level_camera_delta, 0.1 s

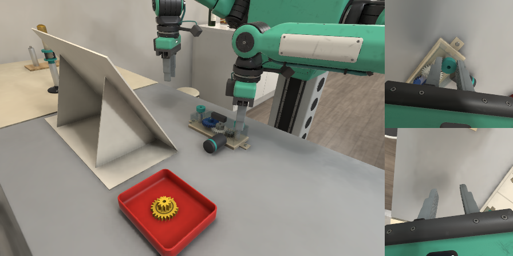R -68 231 732, 0 100 0, -22 0 -97, 40. L 134 290 524, 0 100 0, -24 0 -97, 25. Base. Camera 354, 1 51 86, 100 -3 0

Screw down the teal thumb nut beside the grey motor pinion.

R500500500500500500500 L500500499500511500475 B500500500
